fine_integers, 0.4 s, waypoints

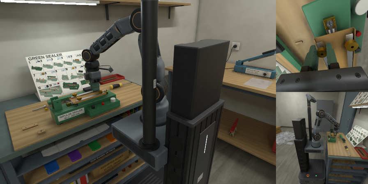R 382 153 116, 0 0 -100, -99 16 0, 22. Base. Camera -452 576 467, 68 -62 -39, -68 -74 -2
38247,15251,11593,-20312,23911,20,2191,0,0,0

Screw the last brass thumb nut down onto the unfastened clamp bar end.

38250,15262,11685,-10276,29686,21,3689,17,2,1
